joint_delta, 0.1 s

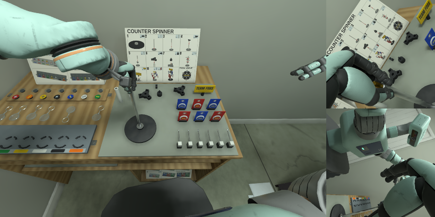R joints 91 111 -89 88 -58 137 3, 313 -410 352, 14 59 -80, -56 71 43, 81, tips 13 -10 103, 18 89 104, 3 90 105. L joints 129 55 -106 124 -117 56 -118, 418 30 269, 0 0 -100, -89 46 0, 3, tips 13 -31 105, 20 -45 106, 5 -48 105. Torso joints 291. Base. Head -10 48. Camera 108 -16 552, 60 -12 -79, -18 -98 1

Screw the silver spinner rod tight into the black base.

R500499500499499501499500t500500500i500500500m500500500 L489512503495521471455497t498489496i498505498m501503499 B500500500
